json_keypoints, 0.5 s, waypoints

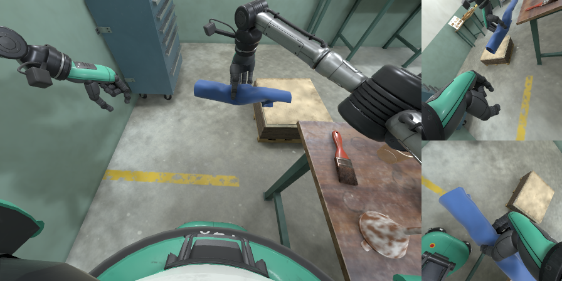R 552 -47 153, -57 1 -82, 82 -2 -57, 24, tips 21 19 124, 20 61 127, 3 55 126, -12 54 122, -28 51 110. L 444 304 193, -1 0 -100, -70 72 0, 20, tips 15 -22 124, 16 -72 125, 6 -43 74, -10 -41 66, -21 -39 60. Base. Head 4 52. Camera 110 5 526, 55 4 -83, 6 -100 -1
{"right": {"points": [619.9, -48.5, 252.1, 533.6, -46.8, 166.0, 569.8, -47.8, 140.9], "thumb": [21.0, 19.3, 124.5], "index": [20.2, 61.5, 126.7], "middle": [3.4, 55.3, 126.3], "ring": [-12.4, 54.1, 121.6], "little": [-28.5, 51.5, 109.5]}, "left": {"points": [445.2, 304.3, 313.4, 430.0, 318.3, 193.5, 458.2, 289.2, 193.3], "thumb": [14.6, -22.1, 123.8], "index": [15.6, -71.7, 125.2], "middle": [6.0, -43.5, 74.1], "ring": [-9.9, -40.6, 66.0], "little": [-21.4, -39.1, 59.7]}, "base": [0.0, 0.0, 0.000], "head": [0.064, 0.903]}

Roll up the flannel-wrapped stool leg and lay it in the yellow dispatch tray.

{"right": {"points": [619.7, -48.6, 252.7, 539.2, -46.9, 162.5, 563.7, -47.6, 145.5], "thumb": [18.3, 53.8, 114.2], "index": [19.8, 39.7, 118.7], "middle": [4.5, 45.0, 121.5], "ring": [-11.9, 50.6, 120.2], "little": [-27.4, 49.5, 108.8]}, "left": {"points": [444.7, 304.1, 313.7, 429.6, 318.1, 193.8, 457.7, 289.1, 193.6], "thumb": [14.6, -22.2, 123.9], "index": [15.2, -71.2, 125.1], "middle": [5.9, -43.6, 74.1], "ring": [-9.9, -40.7, 66.2], "little": [-20.8, -39.7, 58.0]}, "base": [14.9, 0.0, 0.000]}
